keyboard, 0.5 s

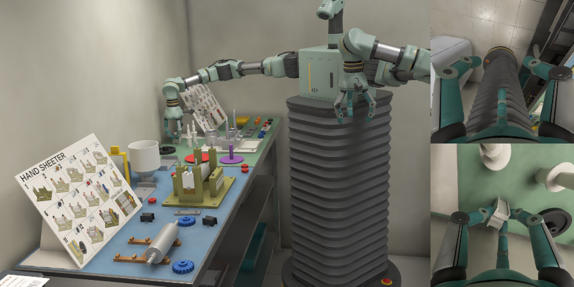R -238 627 2329, 0 100 0, -46 0 -89, 20, tips 0 -25 147, 12 8 147, -12 9 147. L 422 399 1568, 1 100 0, -90 1 -43, 82, tips 0 49 147, 42 -24 147, -42 -25 147. Base. Camera 669, -2 28 96, 100 7 0

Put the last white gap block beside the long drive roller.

R> d3 r60 s5 q2 x14 thumb 0 3 1 index 1 -1 2 middle -4 -1 2
